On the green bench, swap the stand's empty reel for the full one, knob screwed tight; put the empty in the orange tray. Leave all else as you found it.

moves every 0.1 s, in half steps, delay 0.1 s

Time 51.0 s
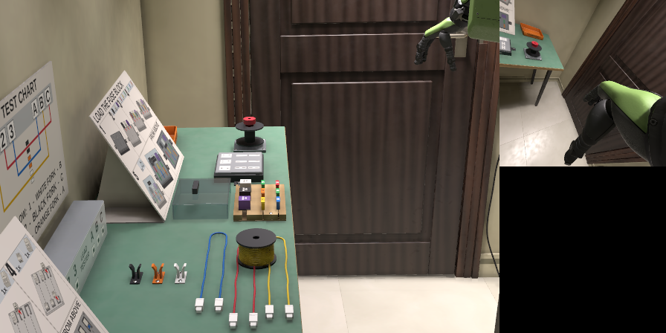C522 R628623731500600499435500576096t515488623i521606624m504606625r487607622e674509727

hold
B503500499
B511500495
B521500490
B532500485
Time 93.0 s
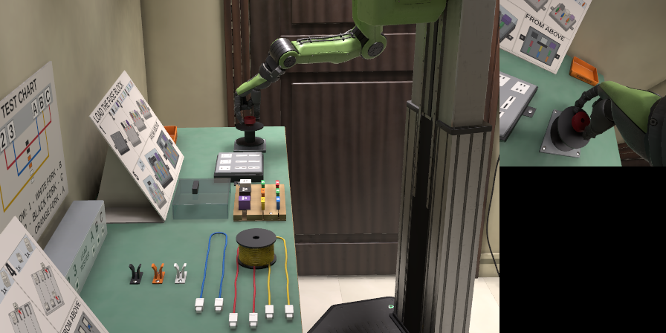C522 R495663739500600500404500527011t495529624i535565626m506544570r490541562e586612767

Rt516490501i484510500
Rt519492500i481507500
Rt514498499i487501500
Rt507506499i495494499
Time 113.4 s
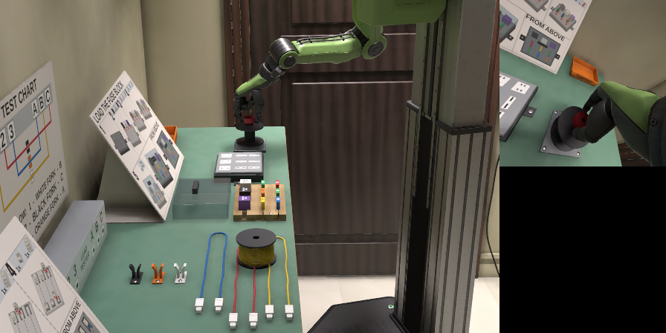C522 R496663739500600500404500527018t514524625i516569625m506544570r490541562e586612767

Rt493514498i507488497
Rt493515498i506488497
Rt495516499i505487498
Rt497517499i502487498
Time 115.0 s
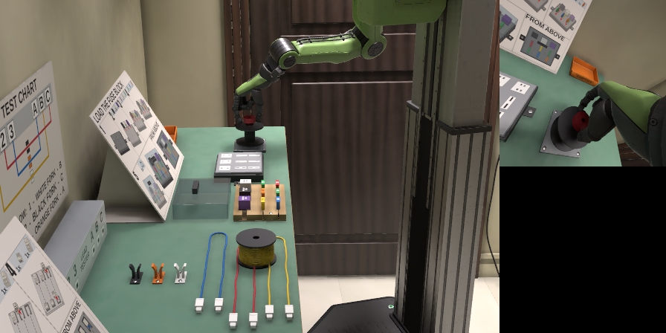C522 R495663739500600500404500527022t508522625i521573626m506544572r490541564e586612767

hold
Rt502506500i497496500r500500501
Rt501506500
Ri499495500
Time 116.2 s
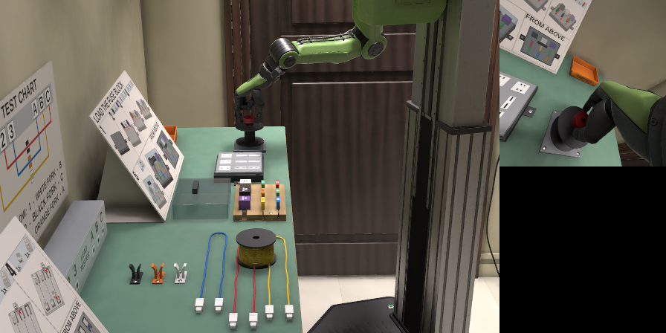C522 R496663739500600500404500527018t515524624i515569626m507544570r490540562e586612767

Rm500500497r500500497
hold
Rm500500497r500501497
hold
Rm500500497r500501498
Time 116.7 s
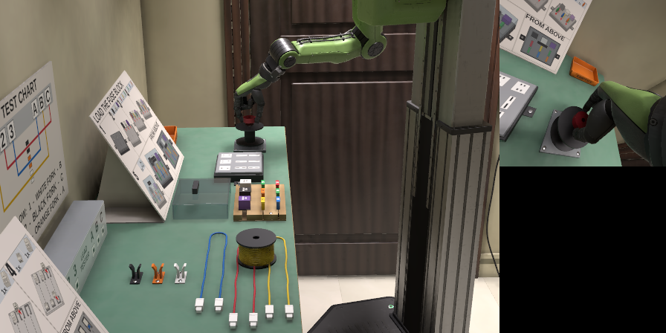C522 R496663739500600500404500527018t515524624i515569625m507544566r490541558e586612767

hold
Rm500501498r500501498
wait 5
Rt501505499i501495499m500500501r500500501
Rt500496500i500504500m500500502r500499502
Rt500495500i500505500m500500503
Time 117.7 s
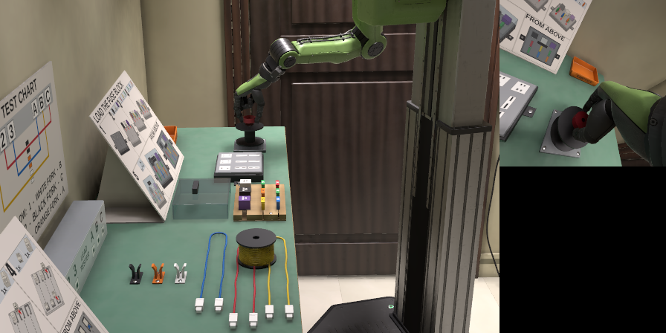C522 R496663739500600500404500527019t515523624i515569625m507545564r490542556e586612767

Rm500500503r500499502
Rr500500502
Rm500500502r500500502
Rt500501500i500499500r500500502
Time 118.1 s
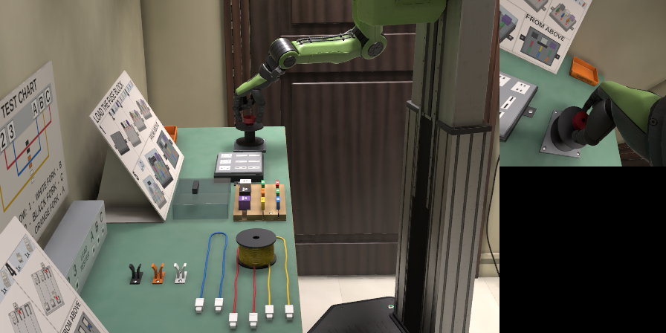C522 R495663739500600500404500527026t515519624i515574625m507545568r490541559e586612767

Rt500505500i500495500
Rt501510499i501490499m500500501
Rt501513498i501487498r500500501
Rt498511498i502489498m500500501
Rt497511498m500500501
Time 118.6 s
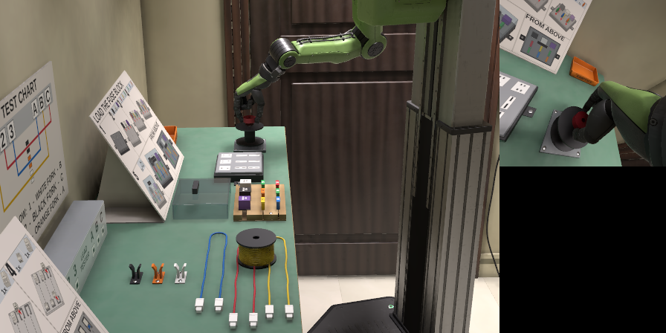C522 R495663739500600500404500527019t515523624i515569625m507545569r490541561e586612767

Rt496511498i504489498
Rt495512498i505489497
Rt494513498i506488497
Rt494514498i505487497
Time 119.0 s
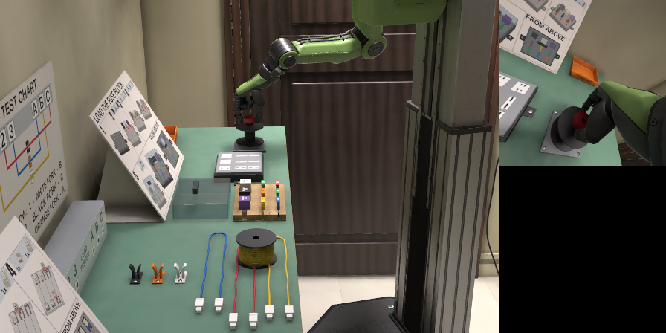C522 R495663739500600500404500527017t510524624i520568626m507545570r490541561e586612767

Rt496516499i504487498m500500501r500500501
Rt497516499i502487498
Rt500516499i501487497
Rt496504500i504498500
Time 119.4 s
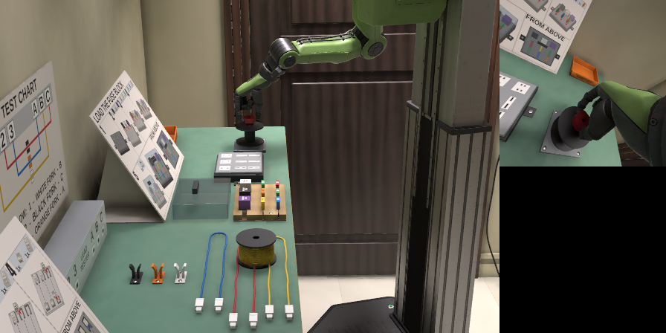C522 R496662739500600500404500527010t500528625i529562626m507545570r490541562e586612767

Rt495500500i504502500
Ri503503500
Rt501497500i499506500
Rt509493500i492508500
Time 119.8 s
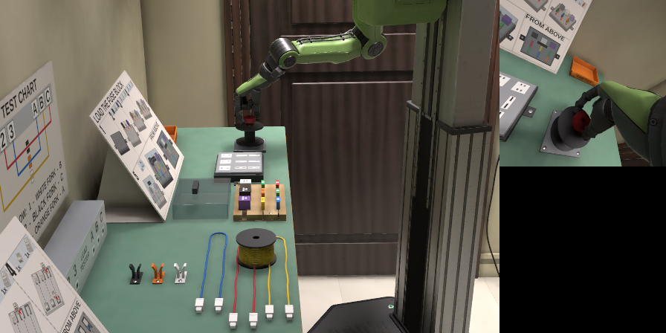C522 R496663739500600500404500527011t494529624i534563626m507545570r490541562e586612767

Rt516491500i485509500
Rt517492500i484506500
Rt512498499i490500499
Rt506506499i496493499
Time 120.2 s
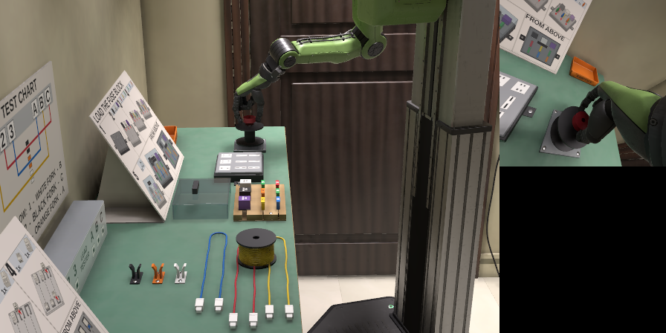C522 R495663739500600500404500527024t512520625i518573626m507545570r490541562e586612767

Rt502512498i500488498
Rt498512498i501488498
hold
Rt497511498i503489498
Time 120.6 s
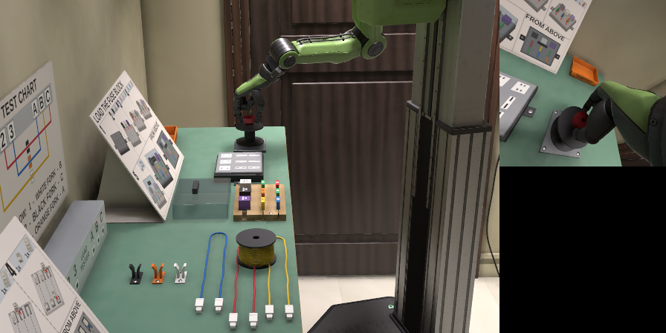C522 R495663739500600500404500527019t514523624i516569625m507545570r490541562e586612767

Rt496512498i505489498
Rt495513498i506488497
Rt494514498i505487497
Rt495515498i504487497
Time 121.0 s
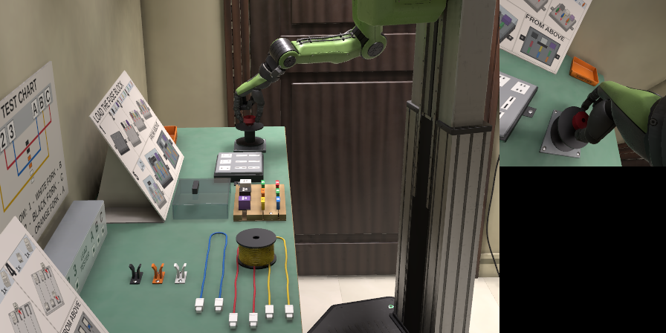C522 R495663739500600500404500527017t508524624i522567625m507545570r490541562e586612767

Rt497516499i503486498
Rt499516499
Rt496505500i504497500
Rt496501500i504500500
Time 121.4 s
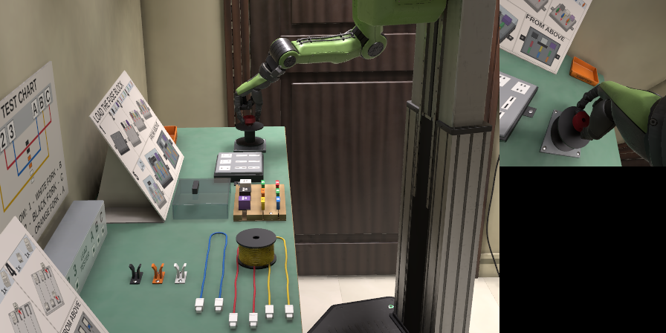C522 R496662739500600500404500527009t498530624i530562626m507545570r490541562e586612767

Rt496499500i504503500
Rt499498500i502504500
Rt506494500i495508500
Rt514491500i488509500
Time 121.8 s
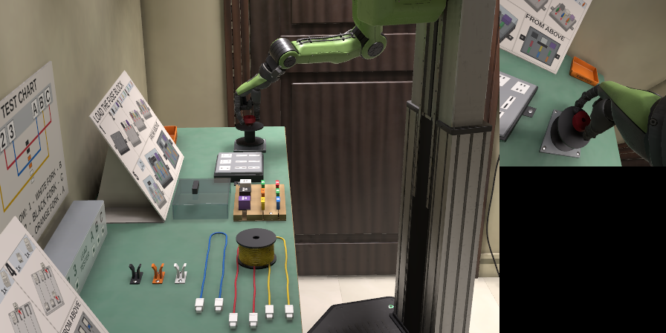C522 R495663739500600500404500527012t495528624i534565626m507545570r490541562e586612767

Rt518491500i483507500
Rt514496499i487502499
Rt507503499i493496499
Rt503510499i499490499
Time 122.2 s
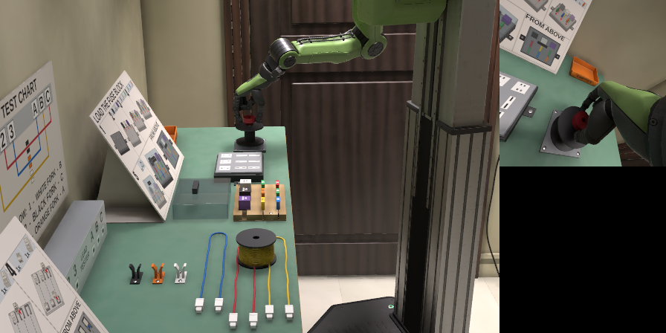C522 R495663739500600500404500527023t514520624i516572625m507545570r490541562e586612767

Rt501513498i500488498
Rt498511498i501489498
hold
Ri503489498
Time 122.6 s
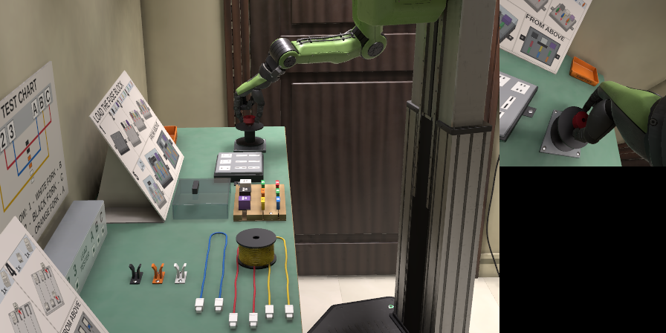C522 R495663739500600500404500527019t514523624i515569625m507545570r490541562e586612767

Rt499511498
Rt498511498i503489497
hold
Rt499512498i503489497
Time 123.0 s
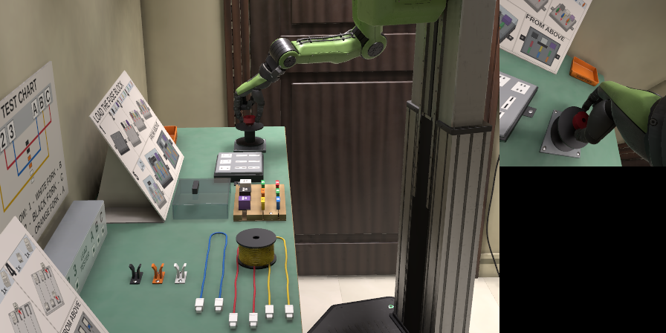C522 R495663739500600500404500527018t510524624i518568625m507545570r490541562e586612767

Rt500512498
hold
Rt500499500i501501500
Rt500496500i501504500
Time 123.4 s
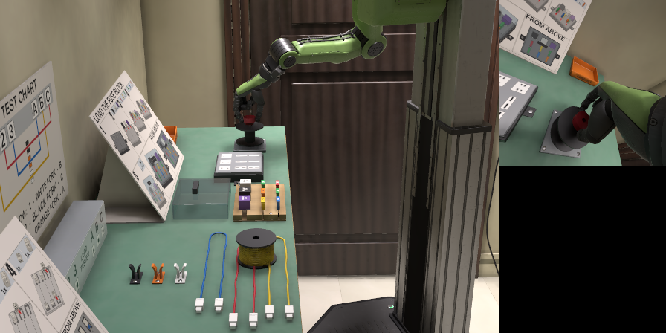C522 R496663739500600500404500527017t507525624i522568625m507545570r490541562e586612767

Rt500496500i501504500
Rt502497500i499504500
Rt505497500i496503500
Rt507498500i493502500
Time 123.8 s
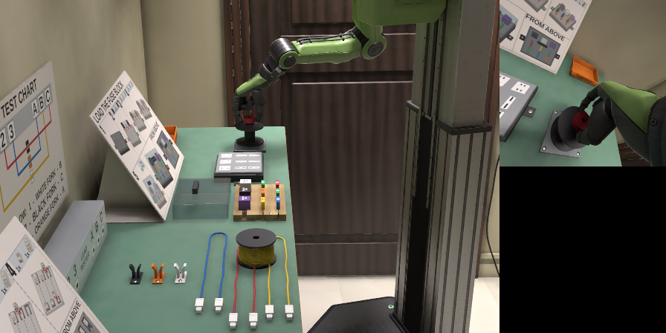C522 R496663739500600500404500527023t508520624i522573625m507545570r490541562e586612767

Rt506499500i494501500
Rt504503500i497496500
Rt502509499i499491499
Rt501513498i500487498
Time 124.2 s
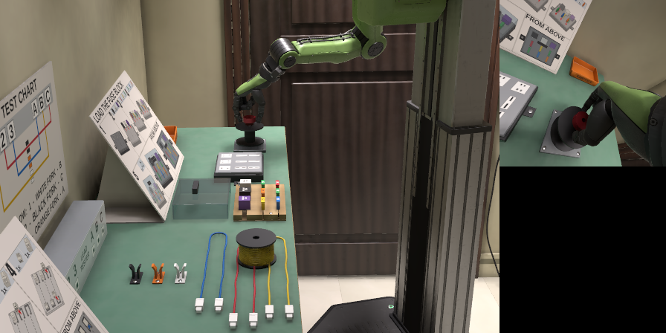C522 R496663739500600500404500527023t515520624i515572625m507545570r490541562e586612767

Rt498512498i501488498
hold
hold
Ri502490498
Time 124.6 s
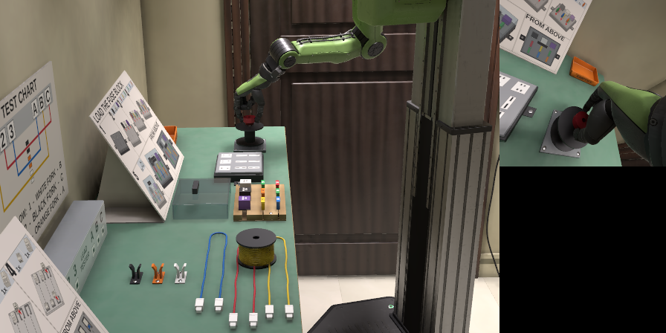C522 R495663739500600500404500527019t513523624i515569625m507545570r490541562e586612767

hold
hold
hold
hold
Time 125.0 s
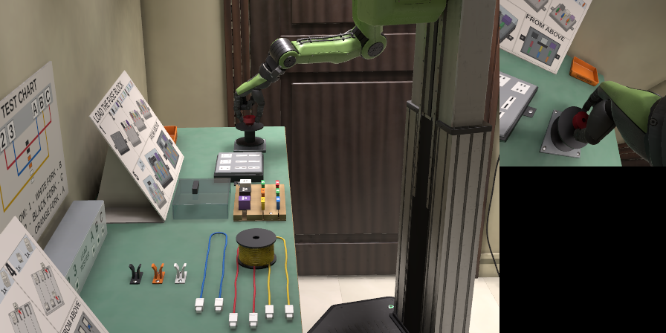C522 R495663739500600500404500527019t513523624i516569626m507545570r490541562e586612767

hold
Rt502510499
Rt502505500i501496499
Rt501498500i500503500
Rt500496500i500505500
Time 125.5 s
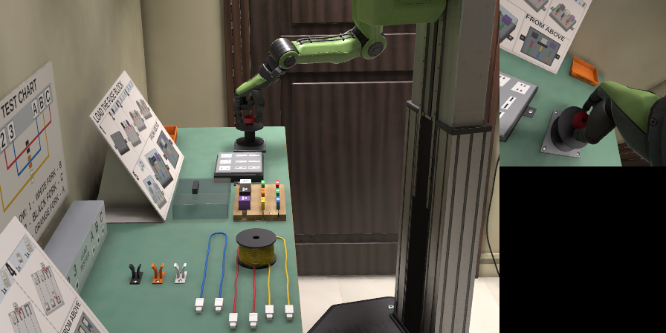C522 R496663739500600500404500527019t514523625i516569626m507545570r490541562e586612767

hold
Rt500498500i499502500
Rt501499500
Rt502499500i499500500
Rt500500501
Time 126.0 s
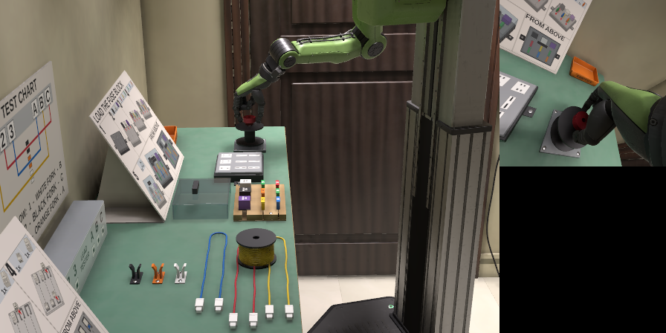C522 R496663739500600500404500527025t515519624i515574626m507545570r490541562e586612767

Rt501500500i500501500m500499503r500499503
Rm499499504r500499504
Rt501504500i500497500
Rt500506500i500494500m500500501
hold
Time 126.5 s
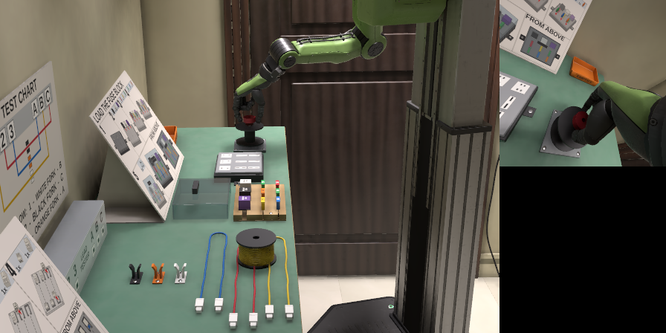C522 R495663739500600500404500527022t515521625i515573626m506544574r490540566e586612767

Rt500501500i500494500
Rt500504499i500496499
Rt501509498i501491498m500500498r500500498
Rt501515497i501488497m500500497r500500497
R500496500m500500497
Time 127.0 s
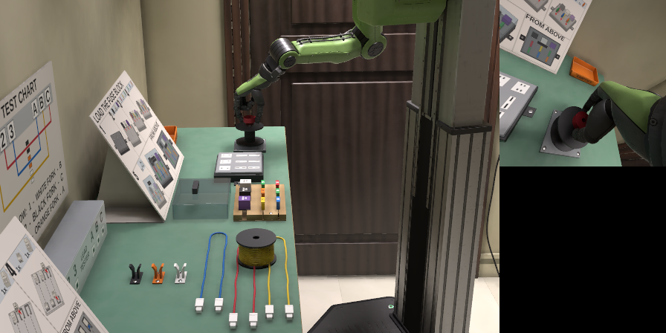C522 R495663739500600500404500527019t515523625i515569626m507544573r490540565e586612767

R500494500500502500500t501515497i502487497m500500497r500500497
R500492500m500500497r500500497
R500492500500502500500m500500497
R500490500500502500500m500500497r500500497
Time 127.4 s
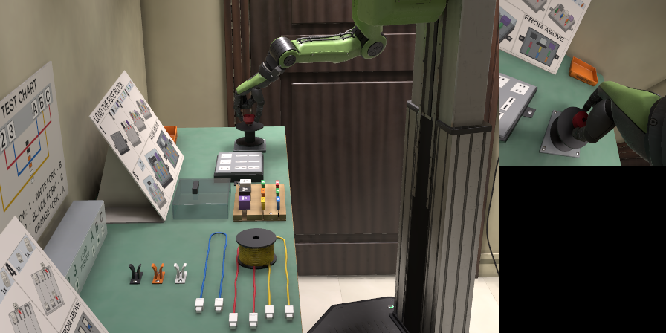C522 R496661739500600500404500528018t515524625i516569626m507544569r490540561e586612767

R500490498500502500500
R500494498m500500497r500501497
Rt500510498i500490498m500500497
Rt500506499i500494499
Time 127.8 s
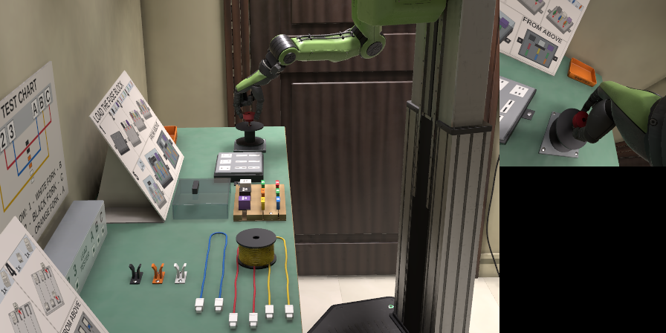C522 R495660739500600500404500529018t515524625i516569626m507544565r490541558e585612768

Rm500501499r500501500
Rm500501501
R495492505500506500500i501493498r500500501
R486484510500512500500
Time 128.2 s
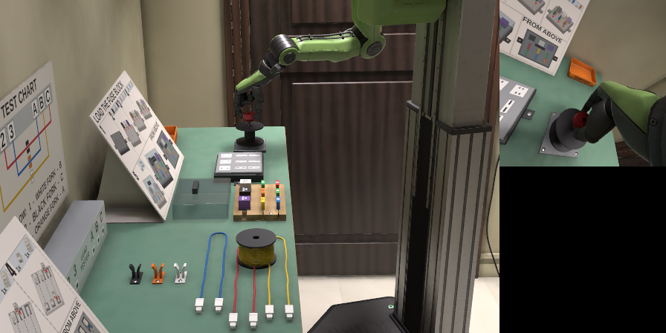C522 R495660739500600500404500530019t515524625i515570626m507545564r490542557e585612768

R468486522500520500500
R453496534500526500500
R441502543500530500500
R433502547500532500500
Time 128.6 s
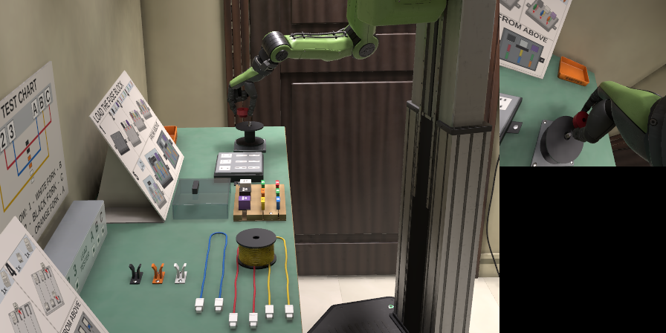C522 R488658745500600500411500545019t515523625i515570625m507545565r490542558e575613767

R428508551500530500500t501508498i501492498m500499501
R427518553502526500500t501510498i501490498m500499500r500501500
R441542545500510500500t500511497i501489498m500500499r500501499
R461566532500492502500t500513497m500501498
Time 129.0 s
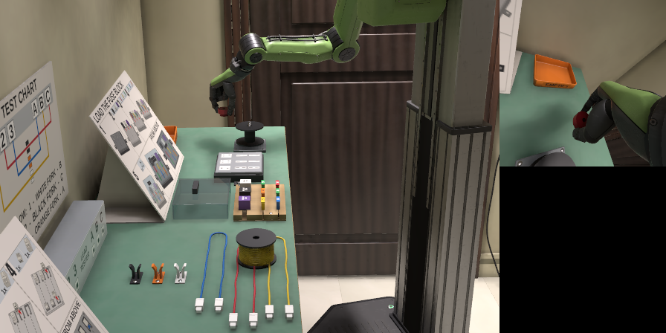C522 R472662755500600500421501562018t515524625i515569625m507544565r490542558e562615764

R482576519500484502500t501514497i502487497m500501498r500501498
R496572509500482502500i502486497
R502558501500484502500
R502542501500488500500
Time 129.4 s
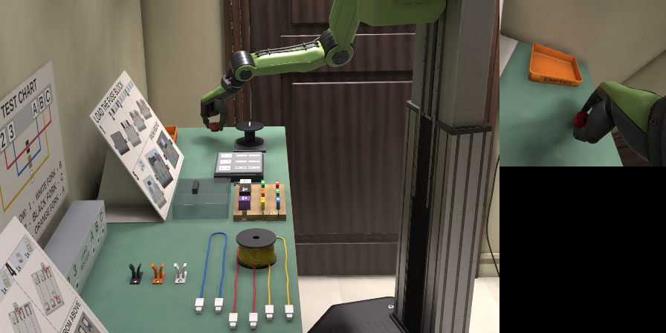C522 R469677758500600500415500553018t515524624i515569625m507545563r490543556e562617760

R500522500500492500500t501512498i501488497
Rt501507498i501492498
Rt501506499i501493499m500500501r500499501
Rr500499502
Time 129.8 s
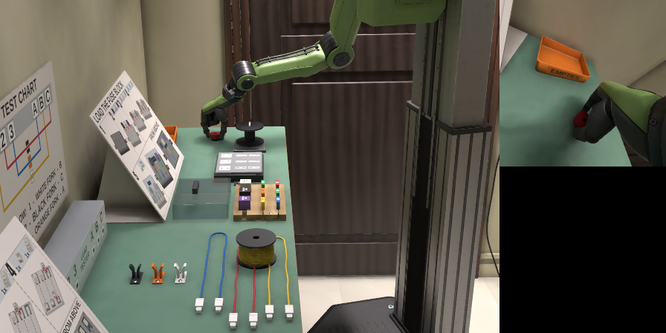C522 R469682758500600500413500549019t515524624i515569625m507545563r490543556e562617759

Rt500506499i500494499
R500500500500500500500t500503499i500498499r500501500
Rt500499500i500501500m500500499r500501498
Rt500498500i500502500
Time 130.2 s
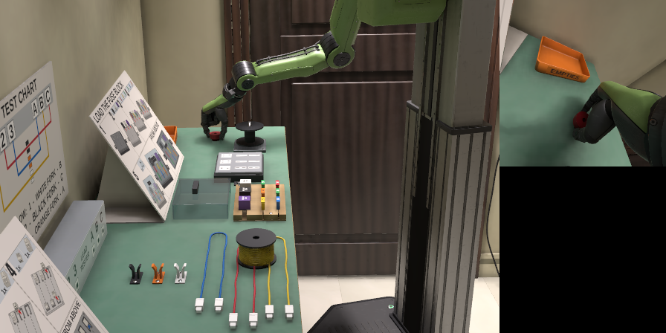C522 R469682758500600500413500549020t515523624i515570625m507545564r490543557e562617759

Rt500497500i500503500r500500499
Rt500496500i500504500
Rt500494500i500506500m500499504r500498504
Rt500496500m500500506r500497506
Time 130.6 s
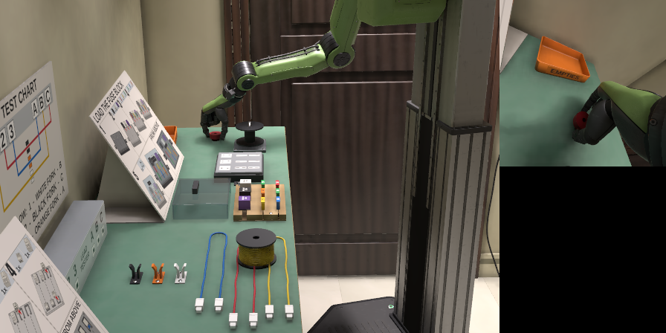C522 R469682758500600500413500549025t515519624i515574626m507545563r490543556e562617759

Rm500500506r500498507
Rm500500506r500499506
Rm500499505
R500484500500504500500r500500503
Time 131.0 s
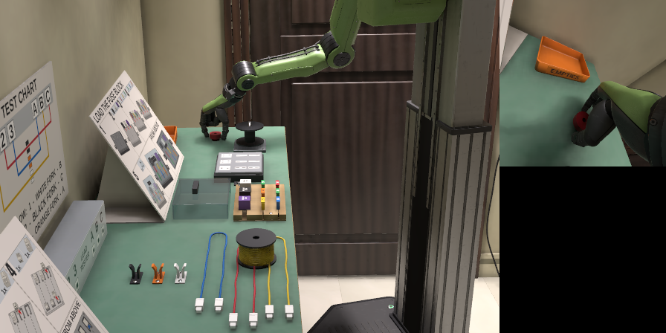C522 R469682758500600500413500549030t515516624i515578626m507544571r490540564e562617759

R500464500500510500500
R500440500500516500500
R501426498500520500500
R512420491500520500500m500500501
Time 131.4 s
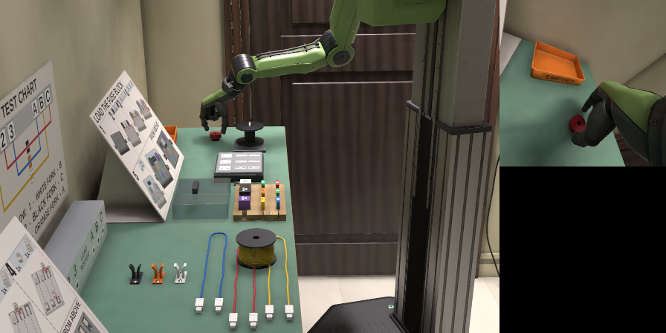C522 R469672758500600500417500556030t515516624i515578626m507544574r490540566e561615763

R524424482500516500500
R546448468502500500500
R565478455501480498500
R572496449500470500500
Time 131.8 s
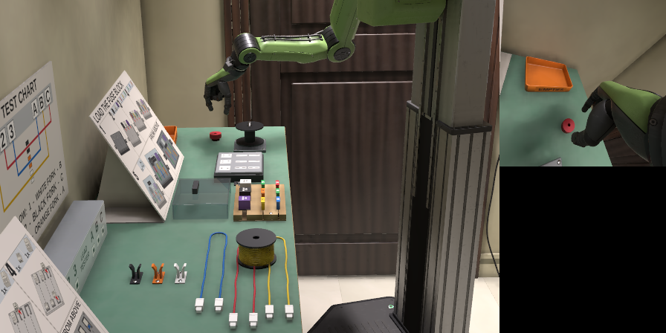C522 R476659753500600500420500560030t515516624i515578626m507544574r490540566e568613767

R568500450500468500500
R561502454500470498500
R552502458500472498500
R541502465498478500500
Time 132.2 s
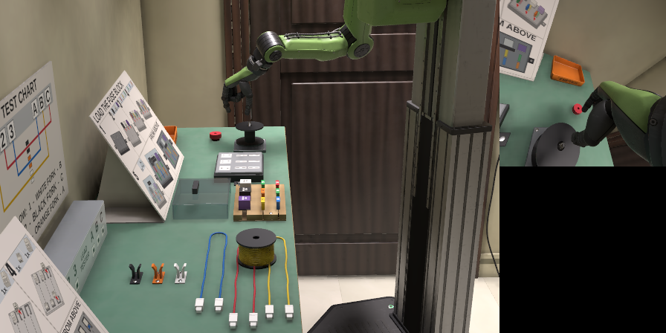C522 R490658744500600501409500541030t515516624i515578626m507544574r490540566e580612769

R531502474498484500500
R519502485
hold
hold
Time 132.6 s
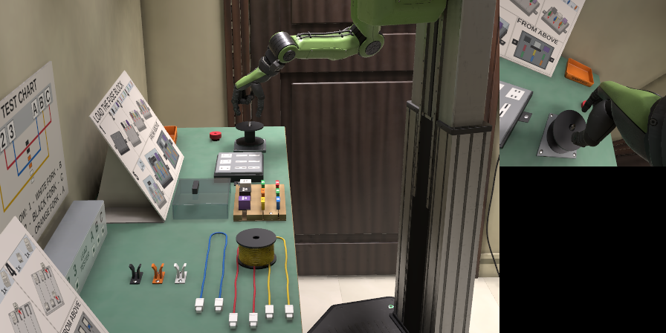C522 R495658740499600500405500532030t515516624i515578626m507544574r490540566e585611769

hold
hold
Rt500498500i501503500m499500502
Rt500490501i503512501m499503517
